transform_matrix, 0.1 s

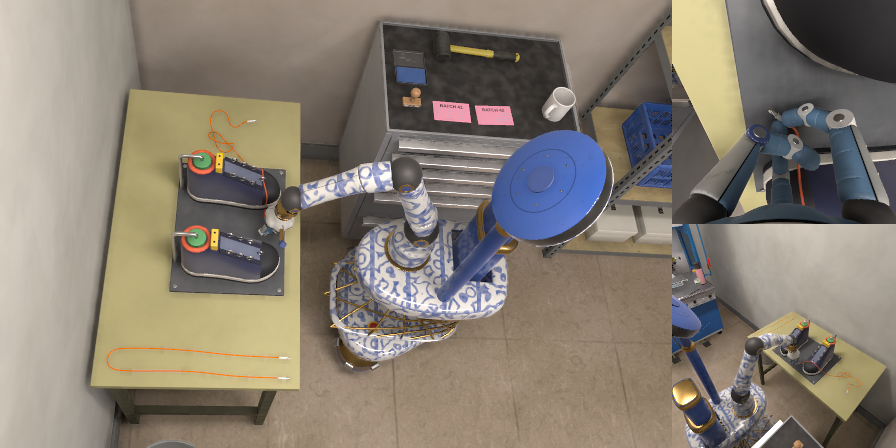R 523 3 13, 17 -8 -98, 91 -38 19, 13, tips 0 28 101, 9 1 135, -6 -3 134. Base. Camera 627 930 1962, -14 -44 -89, -99 -2 17
matrix: 0.388 0.905 0.172 0.523 0.922 -0.380 -0.082 0.003 -0.009 0.190 -0.982 0.013; gripper: 0.013; thumb: 0.000 0.028 0.101; index: 0.009 0.001 0.135; middle: -0.006 -0.003 0.134
base: 0.000 0.000 0.000

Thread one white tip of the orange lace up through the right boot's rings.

matrix: 0.390 0.905 0.173 0.523 0.921 -0.381 -0.083 0.003 -0.009 0.191 -0.981 0.011; gripper: 0.008; index: 0.006 0.001 0.134; middle: -0.002 -0.003 0.132
